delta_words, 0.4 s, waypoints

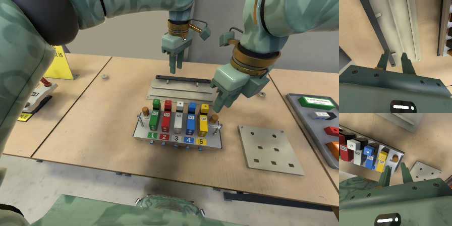R 148 244 198, 0 100 0, 89 0 46, 29. L 26 264 407, -1 100 -1, -63 -1 -78, 34. Base. Camera 367, 0 82 58, 100 0 0

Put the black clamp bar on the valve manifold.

R right 0 tipaway 0 L right 23 down 28 away 34 tipaway 1 ccw 30 B500500500
